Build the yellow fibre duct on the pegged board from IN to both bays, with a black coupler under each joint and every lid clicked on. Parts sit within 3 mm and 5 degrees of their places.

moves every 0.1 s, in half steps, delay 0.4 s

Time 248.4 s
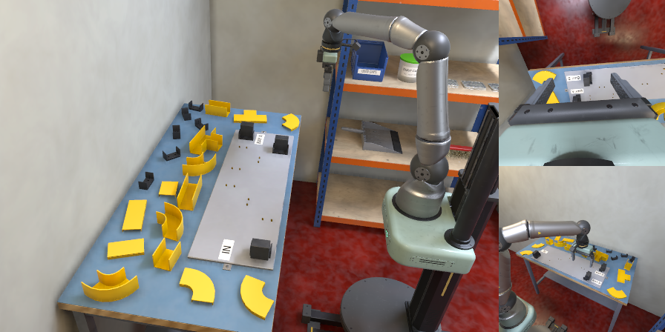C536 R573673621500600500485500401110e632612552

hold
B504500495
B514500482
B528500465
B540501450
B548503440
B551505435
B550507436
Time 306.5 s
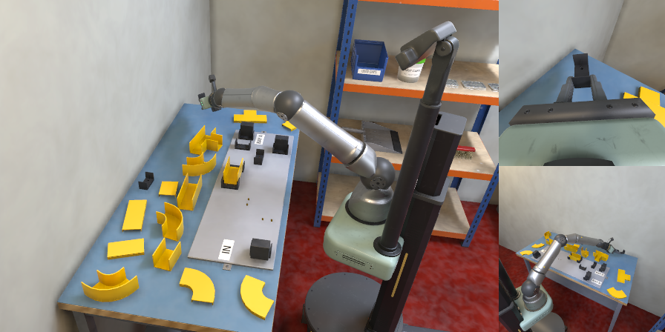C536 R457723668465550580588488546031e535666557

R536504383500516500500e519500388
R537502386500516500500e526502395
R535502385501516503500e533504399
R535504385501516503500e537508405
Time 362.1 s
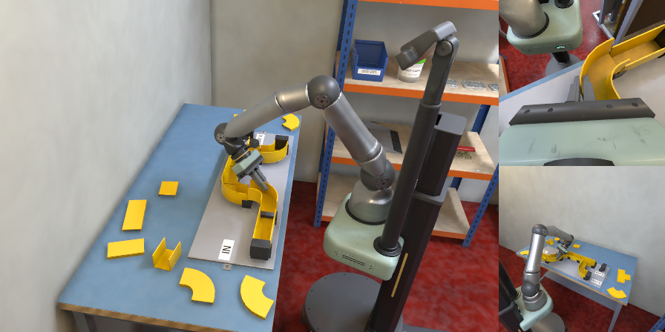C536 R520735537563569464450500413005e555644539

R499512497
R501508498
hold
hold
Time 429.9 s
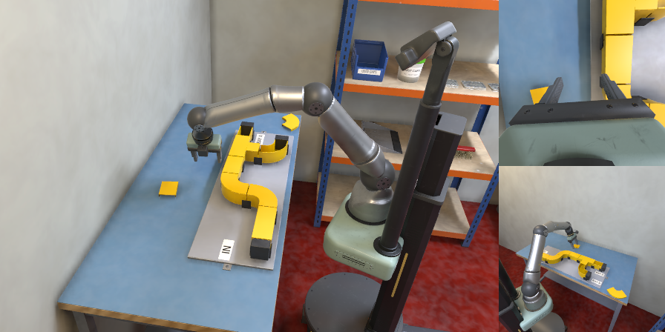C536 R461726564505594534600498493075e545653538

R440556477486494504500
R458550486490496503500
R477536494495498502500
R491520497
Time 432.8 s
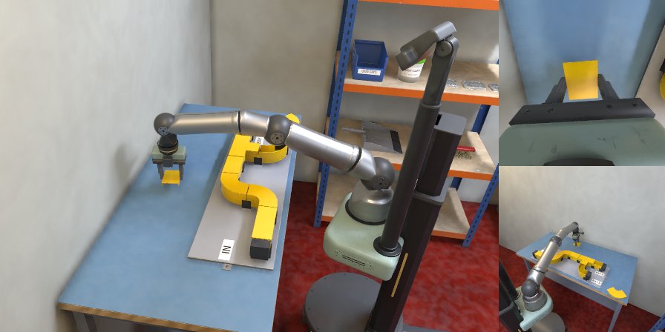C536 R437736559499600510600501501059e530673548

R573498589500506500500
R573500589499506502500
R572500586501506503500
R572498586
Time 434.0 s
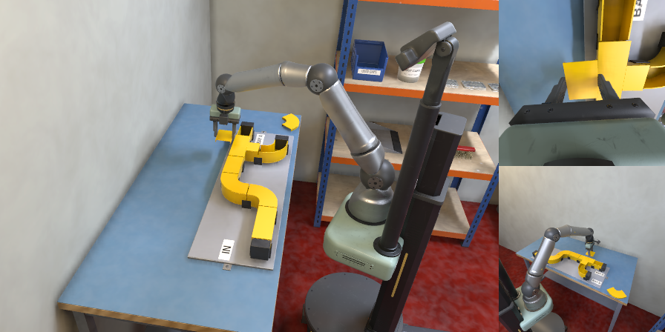C536 R483727615497599511599505489059e561643566

R525512532
R514510515
R503506503
hold
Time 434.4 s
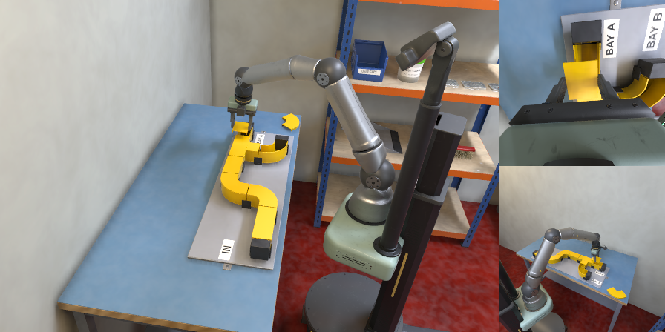C536 R497729631496599510599505486059e566641572

hold
R500500500
R500502500
R500508500
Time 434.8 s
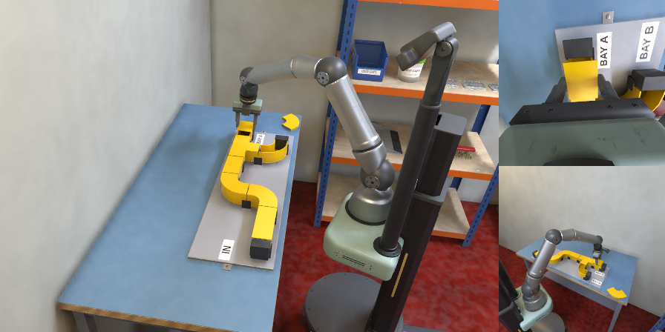C536 R500730634496599511599505485059e567642572

R499514502502500501500
R499516502
R500514500
R498508499
R494502500
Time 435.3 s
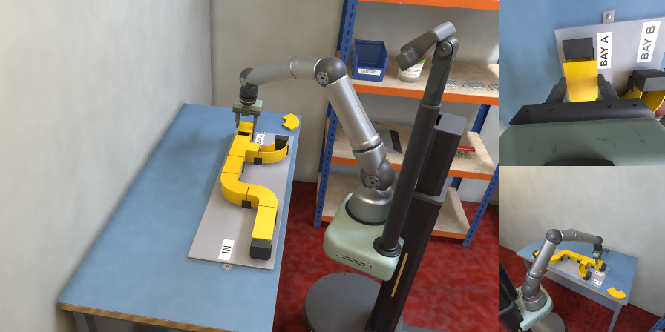C536 R500732635496599511599506485059e566642573

R494500500
hold
R499502502499500497500
R499504502498500493500
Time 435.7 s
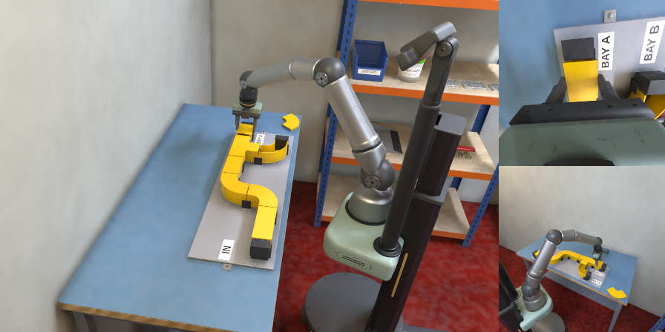C536 R499734635496599512599506485059e565642573

R500506500498500493500
R501508498499500496500
R502514501
R502518501501500498500
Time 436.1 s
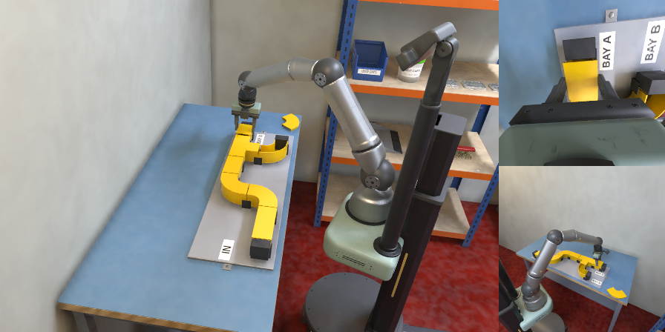C536 R499735635499599511599503485059e564644574

R502526501
R502534501
R501538503
R501542503
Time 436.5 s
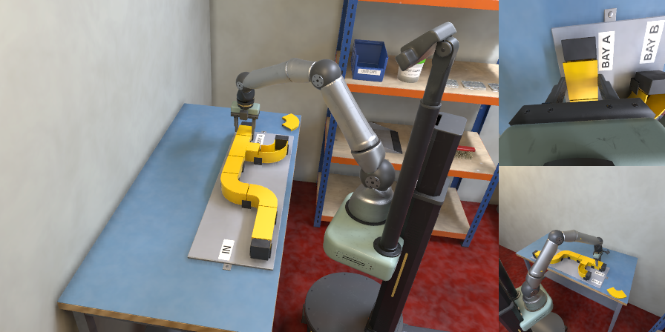C536 R499736635501599511599501485059e563645574

hold
R501540503
R501526503
R502512501
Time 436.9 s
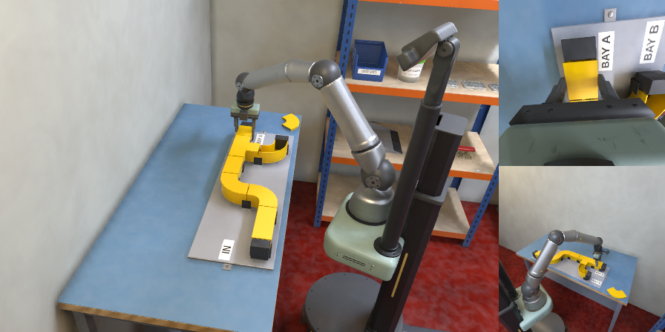C536 R499736635501599511599501485059e562645574

R502510501
hold
hold
R500500500500500500500
hold
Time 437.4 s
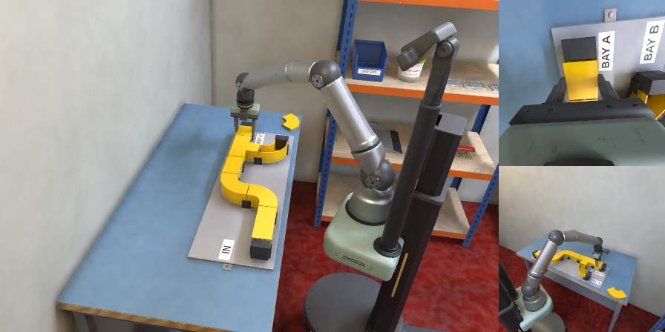C536 R499736635501599511599501485059e563645574

hold
hold
R500500500500500500513
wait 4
R500496500
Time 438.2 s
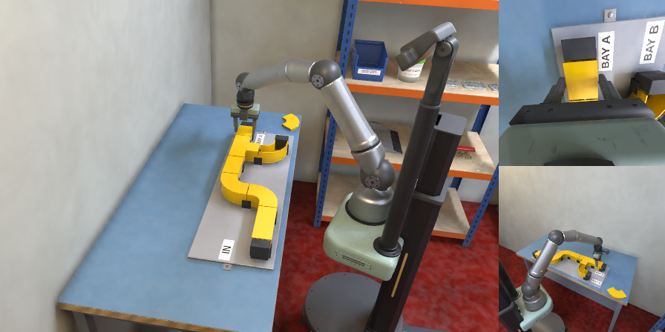C536 R499736635501599511599500485072e563644574

R503486503498500499500
R506470506
R516462514500498500505
R533466528498498499500
R551474547496498501500
R568486561496498501500
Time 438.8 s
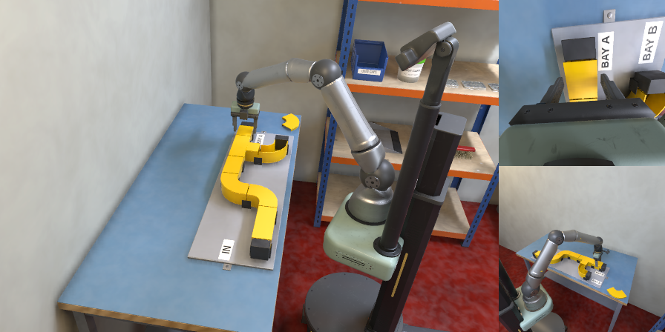C536 R499734635501599510599500485072e564644574

R578496569496496501500
R582502575496496501500
R582500575496496501500
R582500575496496501500
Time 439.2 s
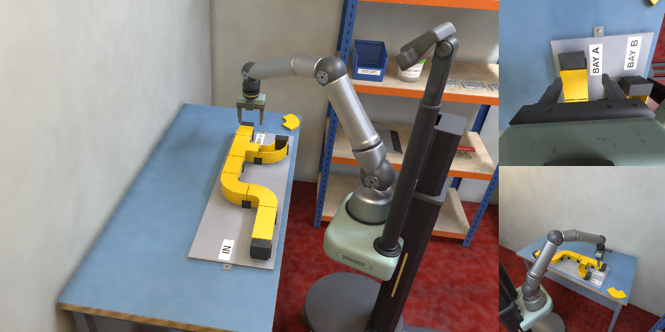C536 R508727643501600509599500487077e570642578

R583504573496496499500
R581510572496498499500e515518541
R576520568496498501500e515522543
R569538564496496501500e515526548
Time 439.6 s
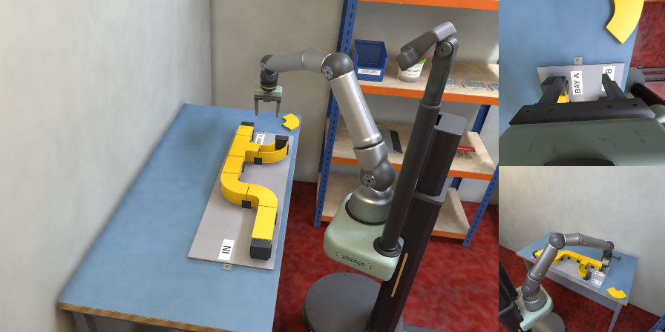C536 R526726659500600505599500490077e576643586

R561550555e512528546
R546556543498498499500
R533550528
R518534515
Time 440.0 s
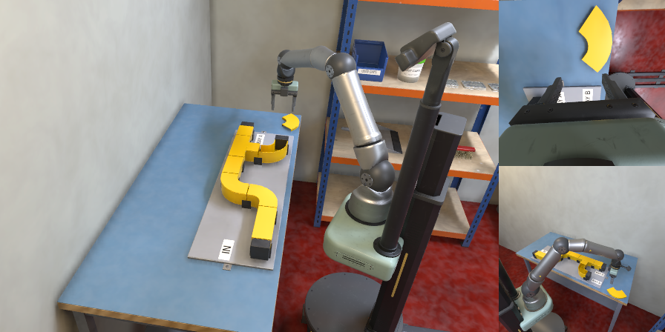C536 R544730675500600501600500492077e580647596

R506518506
hold
hold
hold
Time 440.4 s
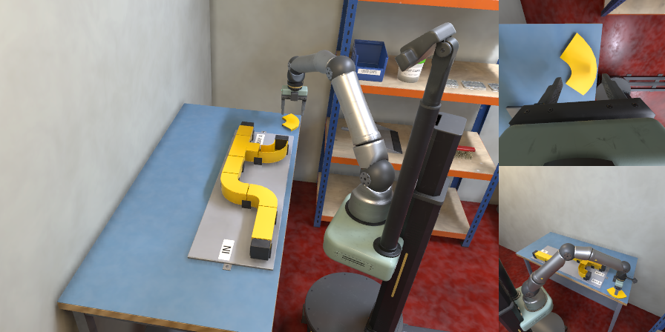C536 R553741683500600500600500494077e581652603

hold
R500510500
R500520500499500502500
R500530500
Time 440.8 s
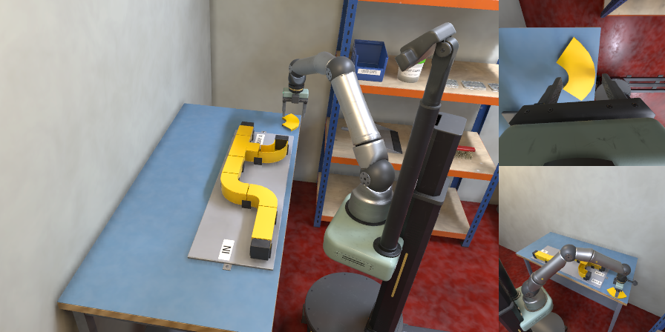C536 R553743684500600500600500494077e581653604

R500536500500498500500
R498530499
R498516499
R500506500
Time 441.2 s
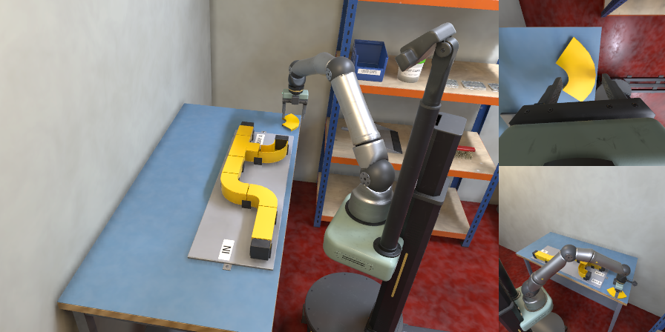C536 R553746684500600500600500494077e581654605

R500502500500500500460
R500500500500500500460
R500500500500500500460
R500500500500500500490
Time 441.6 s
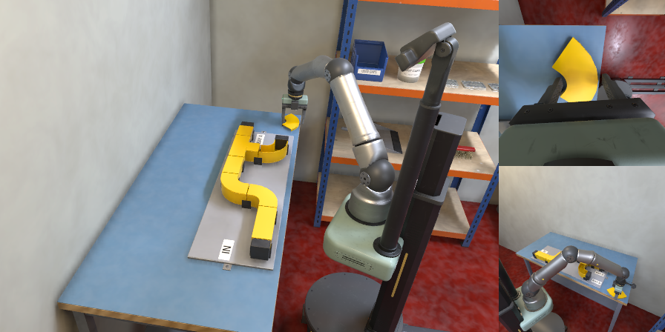C536 R553751684500600500600500495077e580655606

R500498500500500500490
R501490498500502500490
R499478496
R495458484502504501500
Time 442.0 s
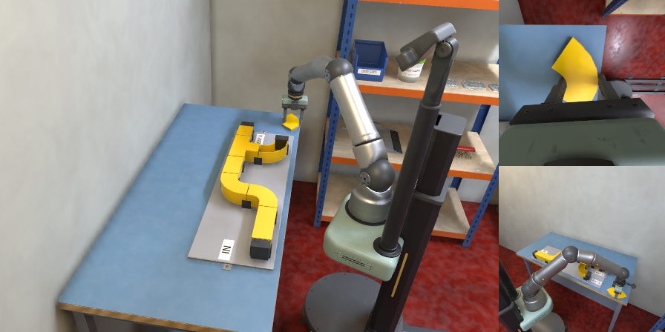C536 R553751684500600500600500495061e580655606

R491440470502510501500
R485426451499516502500
R480426436499520502500
R477440420502524501500
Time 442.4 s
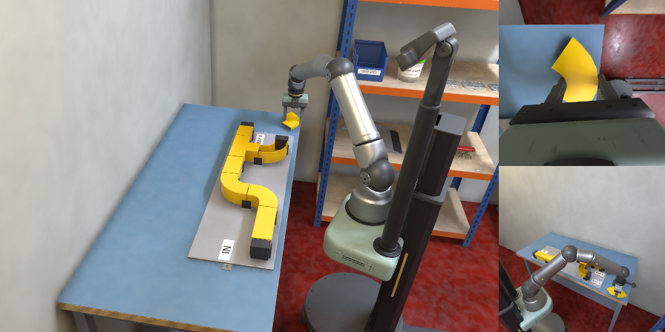C536 R553746682500600500600500493061e581652603

R474458409502528501500
R471478399501532503500
R469492394501534503500
R466500389501534503500
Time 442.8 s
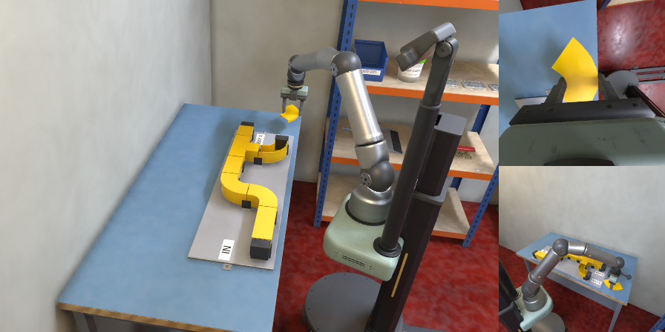C536 R549731668498600502597502478061e583641589

R466500389501534504500
R469500388501536504500
R468500390501536503500
R466500391501534504500
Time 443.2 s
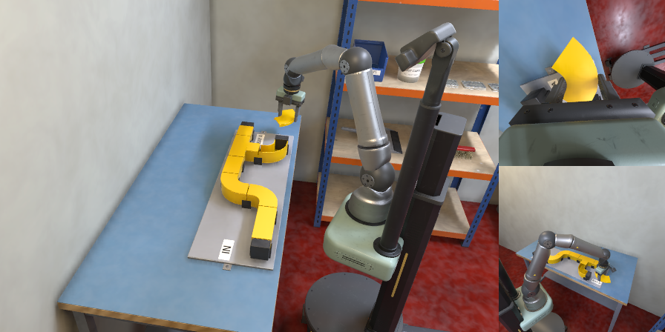C536 R542728645497600504589504454061e587633572

R469502394501534504500
R474506411499528504500
R479510432499522502500
R487512458499514502500
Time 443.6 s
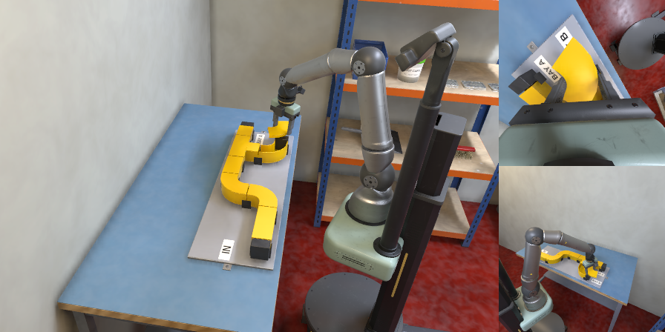C536 R535728620495600507573508432061e594628559

R494512479499506502500
hold
hold
hold
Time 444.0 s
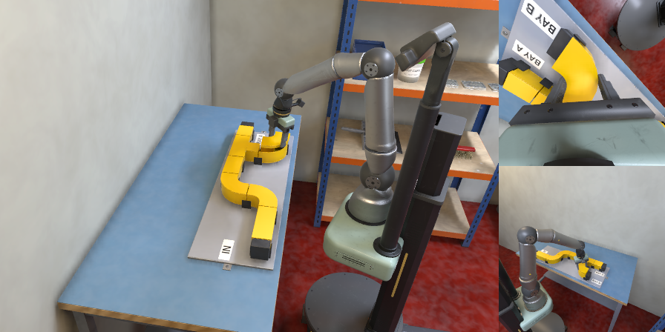C536 R530730604494600508560510421061e597627554

R499508502
R499514502
R500516500
R500514500
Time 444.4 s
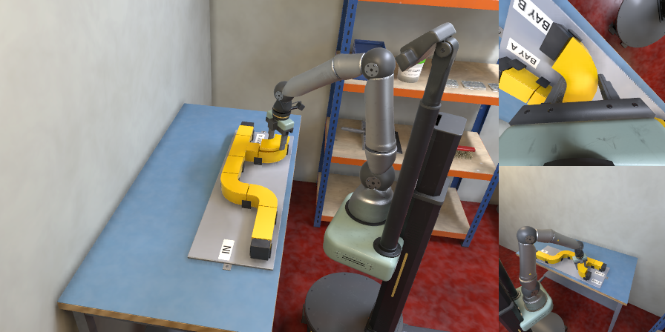C536 R530731604494600507559510420061e597627554

R497508503
R496502507
R496500507499500497500
hold
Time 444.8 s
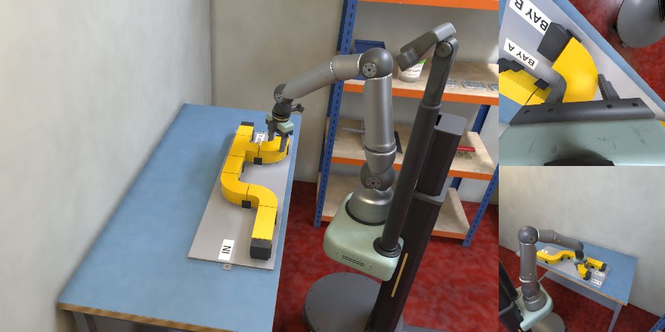C536 R530734604494600507559510420061e595627555

R499502502497500497500
R499502502493500496500
R499506502492500493500
R500508500494500494500
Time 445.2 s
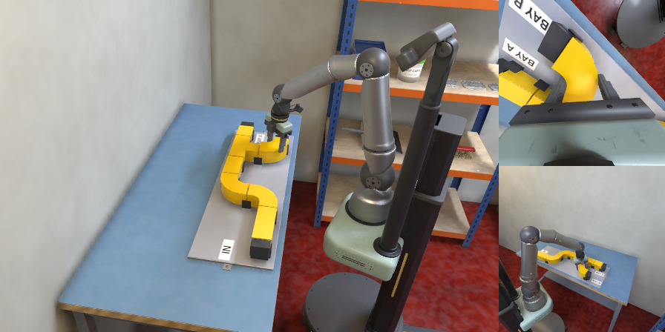C536 R529735605496600506559508420061e593628556

R500512500
R502518501498502499500
R502524501
R502530501500500500500
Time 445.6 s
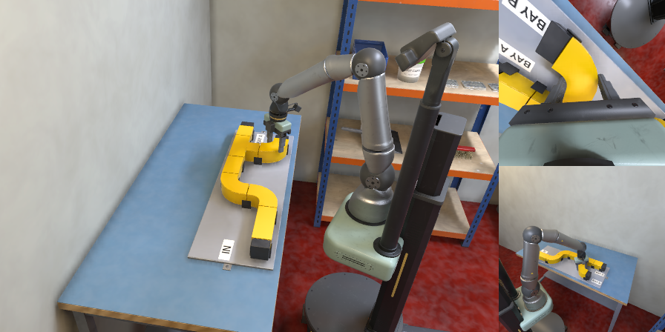C536 R529736605500600500560500420061e590629558

R502536501e480506502
R502538501
R502538501
R502536501
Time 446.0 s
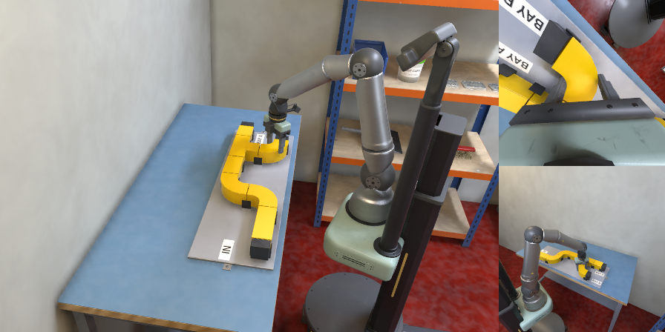C536 R529736605500600500559500420061e589629558

R502522501
R502510501
R502506501
hold
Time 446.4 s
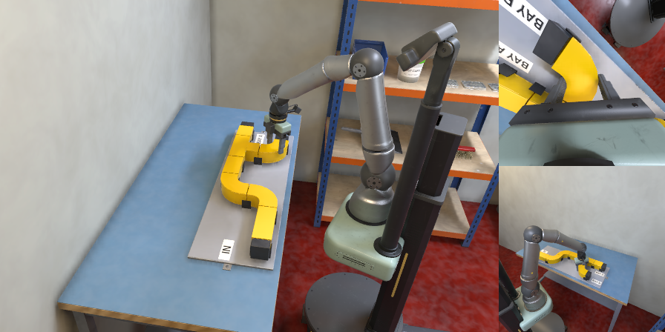C536 R529737605499600500559501420061e589629558

hold
R500500500500500500500
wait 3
R500500500500500500513
hold
hold
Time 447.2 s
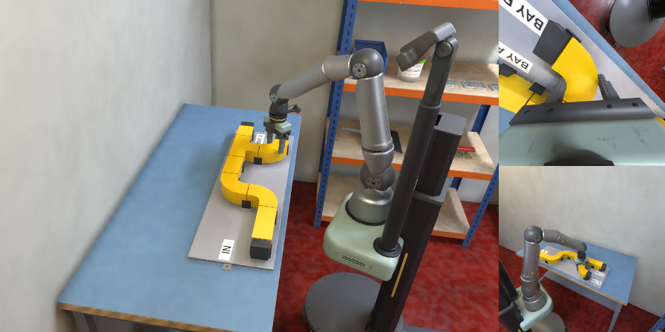C536 R529737605499600500559501420061e589629557

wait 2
R500496500501500498500
R502486501
R502470501
R500454500498500499521
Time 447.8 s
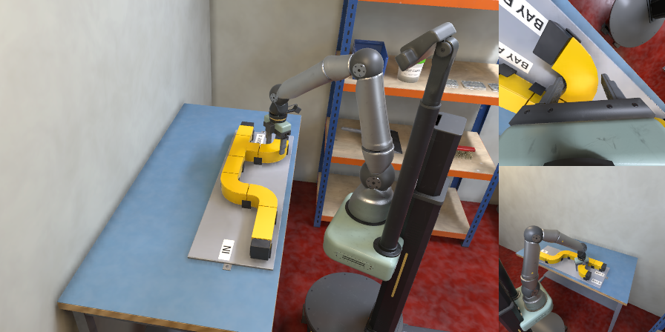C536 R529736605499600500559501420074e589629557

R500442500
R500432500
R500424500
R500424500
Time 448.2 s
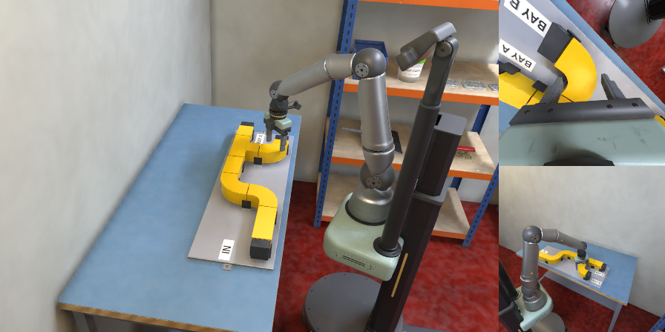C536 R529730605500600500559500420079e592628556

R500434500
R500448500
R500466500
R500480500
